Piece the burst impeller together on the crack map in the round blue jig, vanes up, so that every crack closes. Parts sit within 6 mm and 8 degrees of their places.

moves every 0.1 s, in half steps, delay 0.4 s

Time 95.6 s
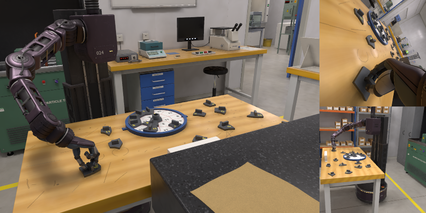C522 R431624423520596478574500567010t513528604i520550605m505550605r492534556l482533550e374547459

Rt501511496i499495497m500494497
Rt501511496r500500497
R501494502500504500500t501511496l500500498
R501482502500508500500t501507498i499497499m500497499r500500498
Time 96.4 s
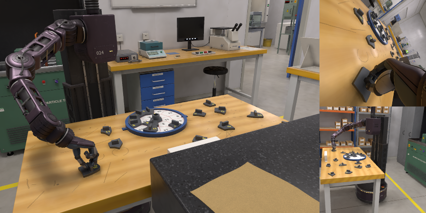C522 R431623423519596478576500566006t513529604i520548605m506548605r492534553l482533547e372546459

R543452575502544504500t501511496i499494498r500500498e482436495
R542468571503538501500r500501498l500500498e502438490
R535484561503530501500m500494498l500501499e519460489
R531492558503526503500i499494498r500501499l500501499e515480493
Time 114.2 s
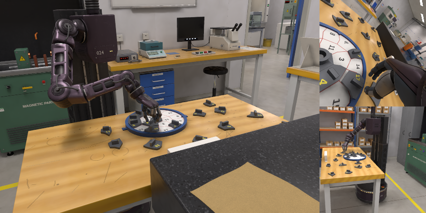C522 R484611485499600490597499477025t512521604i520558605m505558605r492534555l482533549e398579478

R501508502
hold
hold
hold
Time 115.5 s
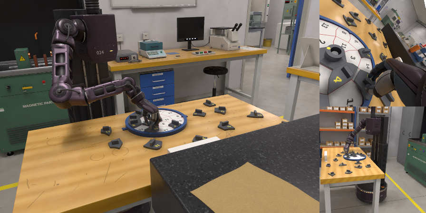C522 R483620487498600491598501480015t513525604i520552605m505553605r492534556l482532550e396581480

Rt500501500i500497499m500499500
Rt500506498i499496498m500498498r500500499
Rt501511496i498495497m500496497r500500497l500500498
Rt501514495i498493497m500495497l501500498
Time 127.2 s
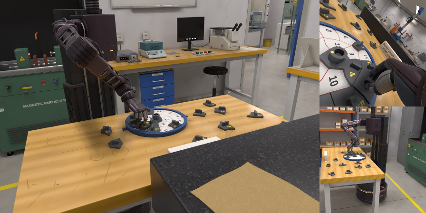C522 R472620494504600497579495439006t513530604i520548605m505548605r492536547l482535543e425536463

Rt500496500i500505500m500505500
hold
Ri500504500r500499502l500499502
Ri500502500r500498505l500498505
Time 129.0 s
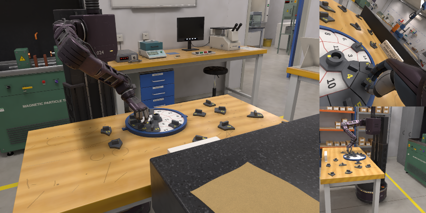C522 R474615494503600500580498441017t512525604i520554605m505554605r492534555l482533549e421535461

R592458521499476503500m500501500r500499500e551458529
R574476516498480501500e536488521
R547492511498488501500e516508510
Re507514506
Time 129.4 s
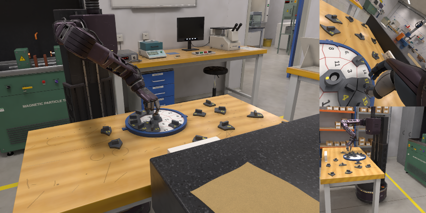C522 R486607496501600500587499451024t512521604i520558605m505558605r492534555l482533550e427528463

hold
hold
hold
R501498502
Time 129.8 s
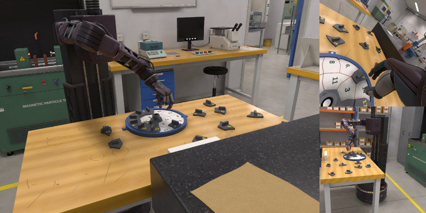C522 R499603499499600499592501462025t512521604i520558605m505558605r492533555l482533550e435524468

R501498502
B501502500
B505508500
B510517500
B514526500
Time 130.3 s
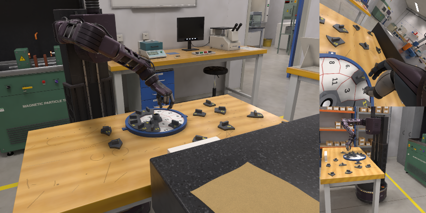C522 R499603499499600499592500462025t512521604i520558605m505558605r492533555l482533550e435524468

B518534500
B523542500
B527549500
B530554500
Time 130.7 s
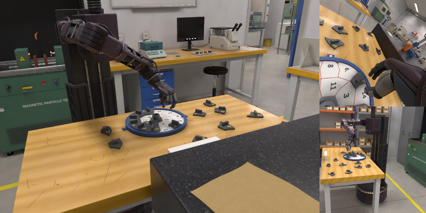C522 R504602500500600499592500462025t512521604i520558605m505558605r492533555l482533550e439524469

B531557500
B533560500
B534561500
B534561500
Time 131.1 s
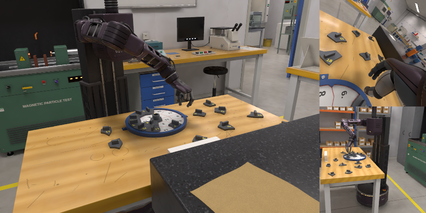C522 R528603506500600499592500462025t512521604i520558605m505558605r492533555l482533550e464524475

B533561500
B532558500
B530553500
B526547500
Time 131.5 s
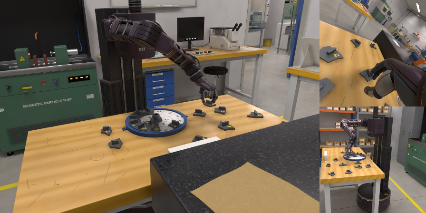C522 R557603512500600499592500461025t512521604i520558605m505558605r492533555l482533550e492524482

B522541499
B518534499
B514526500
B510517501
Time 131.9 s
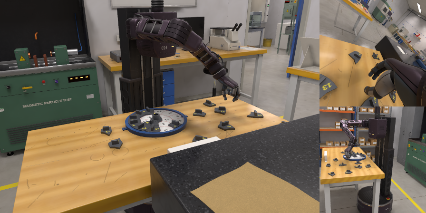C522 R582603519499600499592500461025t512521604i520558605m505558605r492533555l482533550e517524488

B505508500
hold
hold
hold
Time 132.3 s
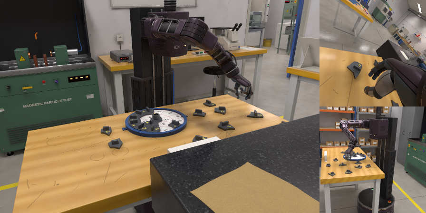C522 R595603522499600499592500461025t512521604i520558605m505558605r492533555l482533550e530524491

hold
hold
R520518506500496500500e504528505
R542536509500490500500e510562513
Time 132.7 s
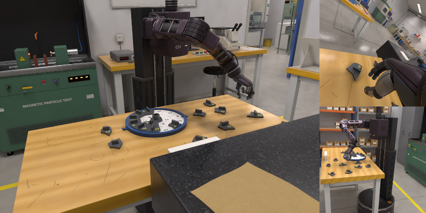C522 R595602522500600499592500461025t512521604i520558605m505558605r492533555l482533550e531524491

R564556514500482500500e521578526
R573562515500478500500
R564548514500480500500
R547530511500484500500
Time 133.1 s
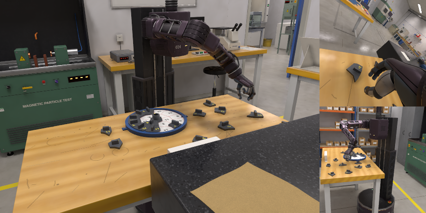C522 R599606523499600499593500464025t512521604i520558605m505558605r492533555l482533550e532529492

R526518508499490498500
R511516504e502518508
R503514503e495524504
R501510502e495524503
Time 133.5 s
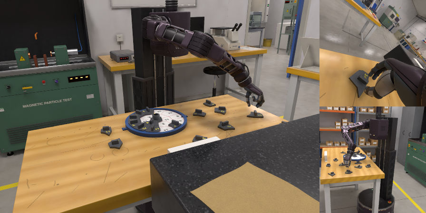C522 R610615524499600500597501475025t512521604i520558605m505558605r492533555l482533550e537537498

R501506502e496514502
Re497504499
hold
hold
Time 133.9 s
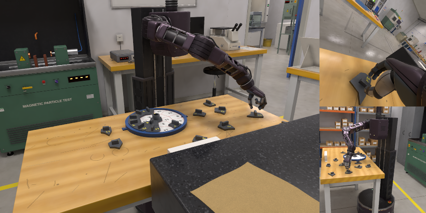C522 R612618525499600499598501478025t512521604i520558605m505558605r492533555l482533550e538542500

hold
hold
hold
R498500501
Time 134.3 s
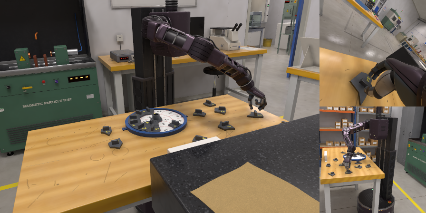C522 R613619525500600499598500478025t512521604i520558605m505558605r492533555l482533550e538543500

R496500502
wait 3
R502508504t500503500i500498500m500498500
R501518506500498500500t501508498i499496499m500496499r500501498l500500499
R501524506t500505500i500495500m500495500r500501500l500500501
R499524503i500496500m500495500r500500501
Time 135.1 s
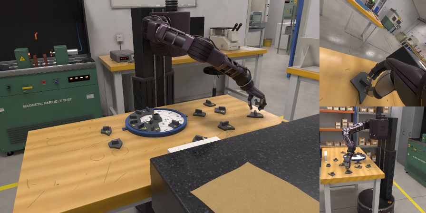C522 R612619525499600499598500478025t512521604i520558605m505558605r492533555l482533550e538543500

R499520503t500501501i500497500m500496500
R501512502t500503500i500495500m500495500
R501506502t500504500m500495500
Rt500504500i500496500m500495500
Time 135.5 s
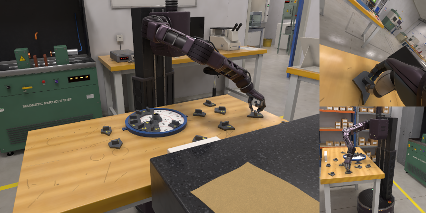C522 R612623525499600499598500479015t513526604i520554605m505554605r492534555l482533550e538546502

Rt500502500i500495500
Ri500499499m500499499
Rt501507498i499498499m500497499r500500499l501500499
Rt501512496i499497498m499496498r500500497l501500498
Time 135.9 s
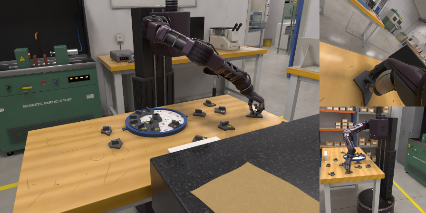C522 R612625525499600499598500479008t513528605i520549605m505549606r492534556l482533551e538547502

Rt501513495i499495498m499495497
R499492503t501512496i499494498m499494497l500500498
R499482503500498500500r500500498l500500498
R493466499502496499500r500500498
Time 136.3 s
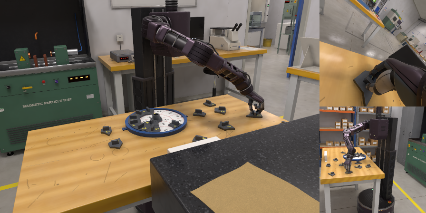C522 R612625525499600499598500479007t513529605i520549605m506548605r492534555l482533550e538547502

R480452494502492499500r500500498l501500498
R455444488502488499500
R429442480499486498500r500500498l500500498e441448439
R405452471501484497500e418454432
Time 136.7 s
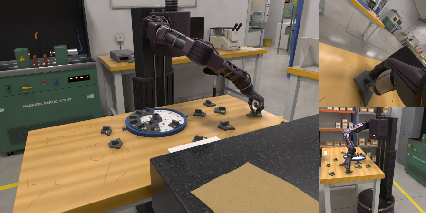C522 R612622525500600500598500480006t513530604i520549605m505548605r492534552l482533547e537545501

R385466465501482497500e396464432
R374482461504482498500r500501498l500501498e381474438
R367490460504482498500e370478448
R367496460504482498500e367480460
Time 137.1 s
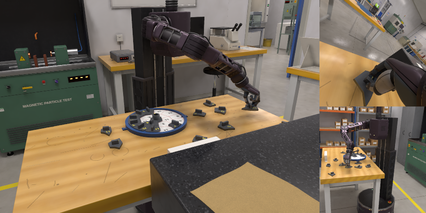C522 R602612522501600500599499487006t513530604i520548605m505548605r492533550l482533545e531539493

R368498462503482497500e364480473
R370500461503480497500t500511496r499501499l500501499e364472484
R370500461504480498500e366470496
R369500460504482498500e365468508
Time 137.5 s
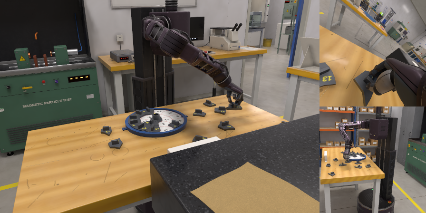C522 R575609514503600502600497501006t513530604i520548605m505548605r492534548l482534543e502532479

R367498460504482498500e370464519
R383498466504484498500e401458519
R416498475502488499500
R445500481500492500500e448484517
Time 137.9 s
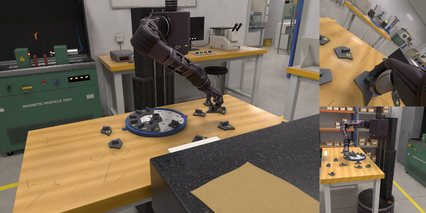C522 R550609506505600505599494513006t512530604i520548605m505548605r491535547l482535543e476527478

R455502483501494502500e445506519
R454500486501492502500e440512523
R448498487502492499500e433522536
R425500480502488499500e407532556
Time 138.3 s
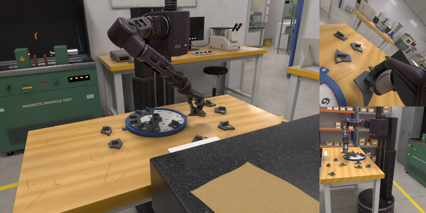C522 R532608500506600507597493521006t512530604i520548605m505548605r491535547l482535543e460521482

R395500469504484498500e395528573
R387496466503482497500
R402496470503484497500
R433502478502488499500
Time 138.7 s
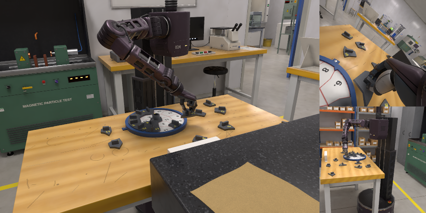C522 R521608497506599508596492526006t512530604i520548605m505548605r491535547l482535543e446525489

R456508485500492500500
R477514493
R488516497
R498514501501498502500
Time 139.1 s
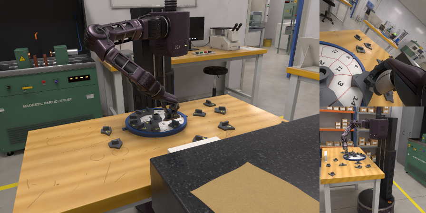C522 R503608491507599511593490535006t512530604i520548605m505548605r491535547l482535543e434527498

R500512500
R503506501
hold
hold
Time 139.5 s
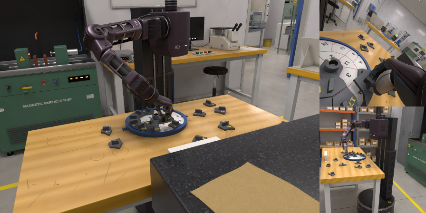C522 R498611490506599511592490537006t512530604i520548605m505548605r491535547l482535543e432527499

hold
hold
hold
R503498501
hold
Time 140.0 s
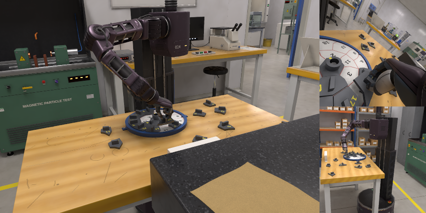C522 R498612490506599511592490538006t512530604i520548605m505548605r491535547l482535543e433527498

hold
R507502501502498495500
R510506502503496492500
R507516501
R503524501
R501526502
R501522502
R503516501e508510498
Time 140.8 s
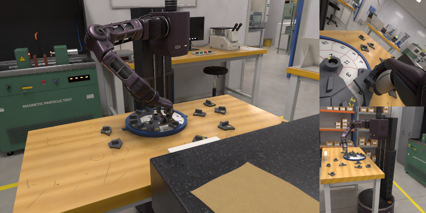C522 R499613490509599513591487539006t512530604i520548605m505548605r491535547l482535543e435528497

R500512500
R496506500
R494500496
R496500500495500503500
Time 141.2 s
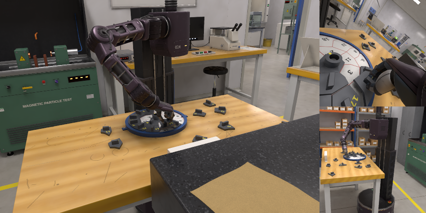C522 R500618490509599513591486539006t512530604i520548605m505548605r491535547l482535543e438529495

R499502503490500507500
R503506505486500509500
R504506505486500509500
R507508506488500508500
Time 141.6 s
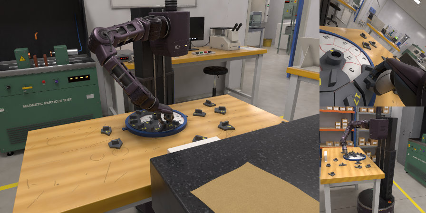C522 R499619489509599513591487539006t512530604i520548605m505548605r491535547l482535543e437530495

R506508504491500504500t501508497i499495498m500495498r500501500
R506506504495500503500t500503499i500498499m500498499
Rt500499500i500501500m500501500r500499500
Rt500497500i500504500m500504500r500499500
